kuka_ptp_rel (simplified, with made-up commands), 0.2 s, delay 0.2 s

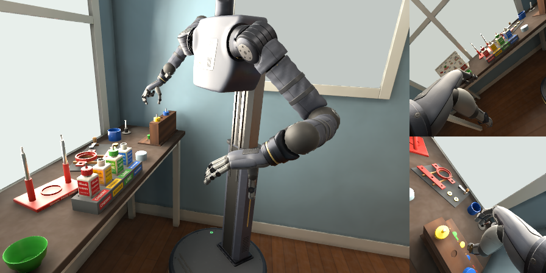R joints 62 134 -120 115 10 3 74, 136 -585 1021, 0 -1 -100, 95 -31 0, 57, tips 15 11 124, 23 83 125, 7 82 125, -10 40 66, -21 39 59. L joints -36 32 46 109 96 -81 -72, 291 431 1015, 18 -19 -96, -65 72 -26, 96, tips 15 12 123, 21 -106 124, 4 -106 125, -13 -107 122, -28 -104 102. Torso joints 873. Base. Camera 667 908 1362, -49 -81 -33, -86 51 4

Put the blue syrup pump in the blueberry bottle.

R: PTP_REL {A1 4.29, A2 -0.76, A3 -5.32, A4 -8.47, A5 -2.44, A6 8.86, A7 -4.84}
R: GRIP(56.4)
L: PTP_REL {A1 0.09, A2 0.07, A3 -0.12, A4 -0.03, A5 -0.06, A6 0.05, A7 0.09}
